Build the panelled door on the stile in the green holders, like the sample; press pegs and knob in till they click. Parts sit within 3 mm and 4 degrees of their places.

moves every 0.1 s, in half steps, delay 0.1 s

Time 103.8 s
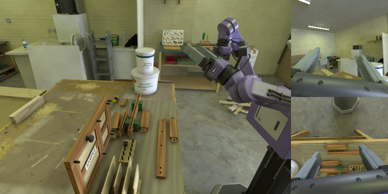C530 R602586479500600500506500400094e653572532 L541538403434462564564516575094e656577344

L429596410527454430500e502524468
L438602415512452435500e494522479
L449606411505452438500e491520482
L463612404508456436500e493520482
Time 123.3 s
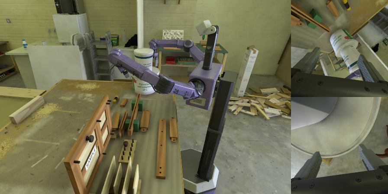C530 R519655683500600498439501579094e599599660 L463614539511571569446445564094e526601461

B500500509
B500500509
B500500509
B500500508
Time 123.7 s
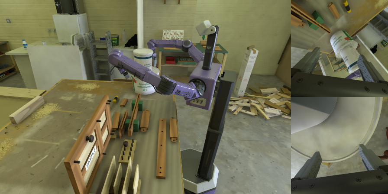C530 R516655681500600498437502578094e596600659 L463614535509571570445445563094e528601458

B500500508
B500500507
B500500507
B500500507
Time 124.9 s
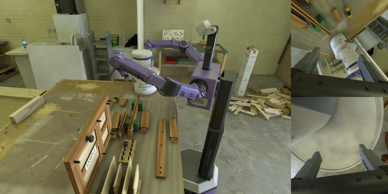C530 R507655674500600498433502574094e589600657 L463614525505571570441445560094e533601453

hold
B500500502
hold
hold
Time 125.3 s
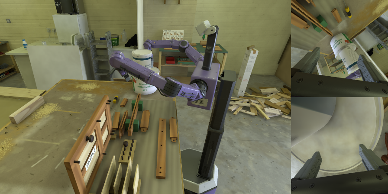C530 R507655673500600498432502574094e589600657 L464614524504571570441445559094e534601452

B500500501
B500500504
B500500507
B500500510
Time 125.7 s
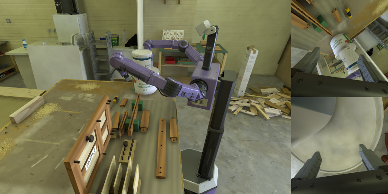C530 R506655673500600497432502573094e588600657 L464614524504571570440445559094e534601452

B500500512
B500500513
B500500515
B500500516
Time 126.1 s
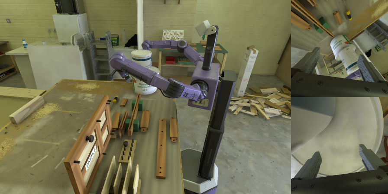C530 R502655668500600497429502571094e584600656 L464614518502571570438445557094e538601449

B500500517
B500500516
B500500516
B500500516
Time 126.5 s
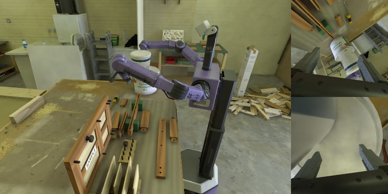C530 R496654662500600497426502567094e579600654 L466614510498571570436445554094e542601445

R500500498500500500500 B500500489
B500500472
R502500509 L501500508 B500500474
R502502511 L502498513
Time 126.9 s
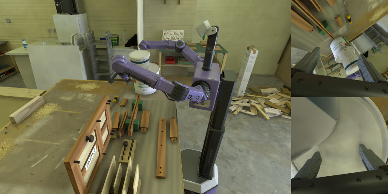C530 R498654663500600497427502568094e581600654 L465614511499571571437445554094e541601446

hold
hold
hold
R500500500
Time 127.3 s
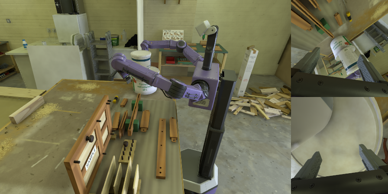C530 R499654666500600497428502569094e582600655 L465614515500571570437445556094e539601447

hold
hold
hold
hold
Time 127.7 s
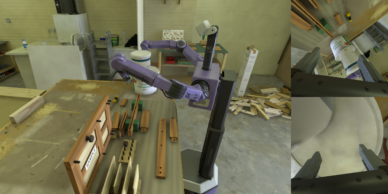C530 R499654666500600497428502569094e582600655 L465614515500571570437445556094e539601447

hold
hold
hold
hold
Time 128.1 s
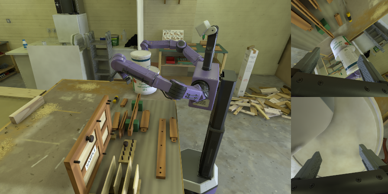C530 R499654665500600497428502569094e582600655 L465614514500571570437445555094e539601447

hold
R503498515 L510506512499504506500
R505496529 L520514526497510514500
R508494544 L529522542496516524500
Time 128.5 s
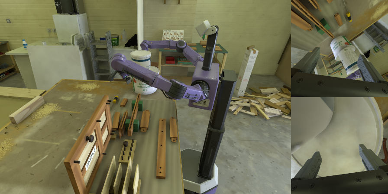C530 R499654666500600497428502569094e582600655 L465614515500571570438445556094e540601447

R509492550 L536526549494522531500
R510490555498502500500 L537526552494526535500
R514488555498506500500 L536526549493528537500
R529482554492514501500 L532526547493528539500
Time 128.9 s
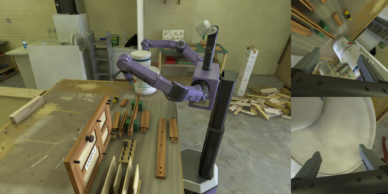C530 R501653674500600497428502569094e582601656 L471618523496573568454438564094e542603444

R546472549487526502500 L531524544493528539500
R563464524481534503500 L531522544493526539500
R570460493479538502500 L533520543493526537500
R570458460478540500500 L531522540493528537500
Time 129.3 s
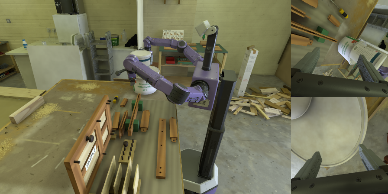C530 R507649682499600490437507577094e587600660 L476623530490575566480434572094e543604442

R568458439478540500500 L529522540493528537500
R563458424478542500500 L525522539493528537500
R558460417476542500500 L525522539493528537500
R555458412476542500500 L527520540493526539500
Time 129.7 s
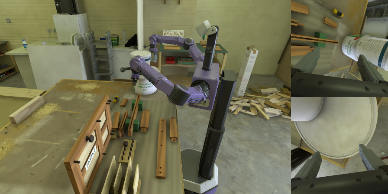C530 R519642674494598479457517589094e603596667 L481626537484574565507435576094e543605441

R551458410475540502500 L529520542493526539500
R546458407475540502500 L527520542493526539500
R542458404476540500500 L527520540493528537500
R538458405476542500500 L527520540493528537500
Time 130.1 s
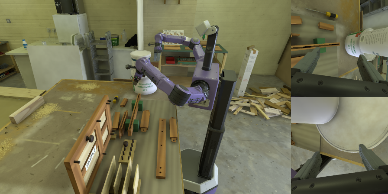C530 R527635659486594468479529593094e617597672 L485630545477573564533444576094e543606440

R534458405478542500500 L527520542493528537500
R529458406477542502500 L529520542493528539500
R526456405475540502500 L531520544495528540500
R521456406475540502500 L531520544495528540500
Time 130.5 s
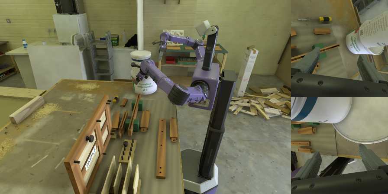C530 R533628643477589460502541591094e627601674 L490633552472570565557457570094e543605441

R519456408476540500500e523516506 L531522544493528537500
R514456411476542500500e513512504 L532522547493528537500
R510456412476542500500e507512505 L534524549493526537500
R508456414477542502500e504504503 L535524551493526537500
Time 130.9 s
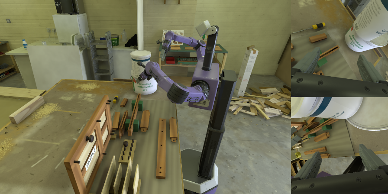C530 R537621628466583455522553582094e631603675 L495637559467566568575475561094e542604443

R505456416477540502500e503492496 L535524551494524535500
R501454417477540502500e499486494 L534522547495522530500
R499452416475540502500e491482492 L530520538496516522500
R497452418475542502500e486478489 L518512524
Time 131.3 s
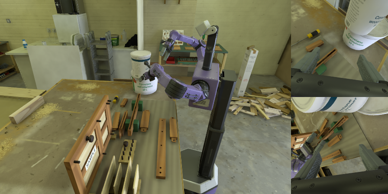C530 R538613613455577455540563566094e631602675 L501641568464561570587495550094e539600448

R495450418475542502500 L508506512501504506500
R497448418477540502500e481462480
R501448419479536502500e480458476
R504456432484530501500e482464478
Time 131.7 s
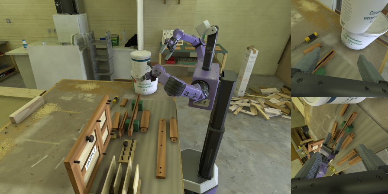C530 R537605600443570457554571546094e629597672 L503643571463560571589500546094e538598450

R508466447486522501500e485474483
R507478471
hold
hold
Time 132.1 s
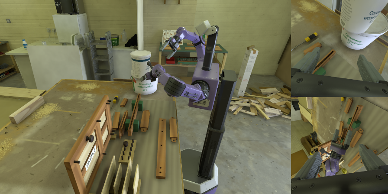C530 R538598589437566460559575531094e626592669 L503643571463559572589500546094e538598450

R500500500
hold
hold
B503500495
